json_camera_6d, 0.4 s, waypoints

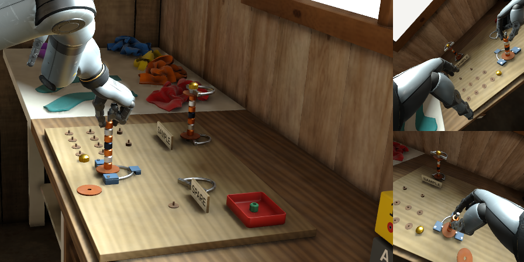R -200 -20 1523, -24 79 57, 94 4 35, 6, tips 18 30 124, 25 59 125, 6 45 64, -14 43 56. L -365 -177 1687, -7 95 31, -97 0 -24, 96, tips 17 13 122, 29 -106 123, 6 -107 125, -18 -107 121. Base. Camera 630, 7 -95 -32
{"right": {"position": [-0.200, -0.020, 1.523], "rotation": [-0.252, -0.616, 0.747, 0.937, 0.036, 0.347], "gripper": 0.006, "thumb": [0.018, 0.030, 0.124], "index": [0.025, 0.059, 0.125], "middle": [0.006, 0.045, 0.064], "ring": [-0.014, 0.043, 0.056]}, "left": {"position": [-0.365, -0.177, 1.687], "rotation": [0.232, 0.322, -0.918, -0.970, 0.004, -0.243], "gripper": 0.096, "thumb": [0.017, 0.013, 0.122], "index": [0.029, -0.106, 0.123], "middle": [0.006, -0.107, 0.125], "ring": [-0.018, -0.107, 0.121]}, "base": [0.000, 0.000, 0.000]}

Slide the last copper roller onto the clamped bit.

{"right": {"position": [-0.200, -0.021, 1.523], "rotation": [-0.253, -0.616, 0.746, 0.937, 0.036, 0.347], "gripper": 0.072, "thumb": [0.017, -0.006, 0.124], "index": [0.028, 0.097, 0.127], "middle": [0.006, 0.090, 0.124], "ring": [-0.014, 0.042, 0.061]}, "left": {"position": [-0.365, -0.177, 1.687], "rotation": [0.232, 0.322, -0.918, -0.970, 0.004, -0.243], "gripper": 0.096, "thumb": [0.017, 0.013, 0.122], "index": [0.029, -0.106, 0.123], "middle": [0.006, -0.107, 0.125], "ring": [-0.018, -0.107, 0.121]}, "base": [0.000, 0.000, 0.000]}
